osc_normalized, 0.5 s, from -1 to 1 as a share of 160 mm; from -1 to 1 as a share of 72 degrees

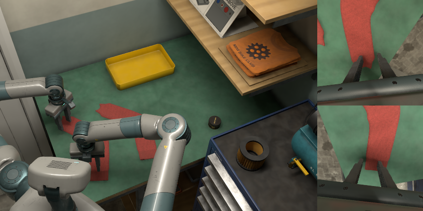R 342 194 43, 0 0 -100, 61 -79 0, 46. L 452 438 43, 0 0 -100, -100 -8 0, 46. Base. Camera -187 -430 1449, 54 32 -78, 54 -84 3

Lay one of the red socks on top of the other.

[-0.004, 0.002, -0.007, 0.000, 0.000, 0.000, 0.28, -0.003, -0.007, -0.005, 0.000, 0.000, 0.000, 0.28, 0.000, 0.000, 0.000]
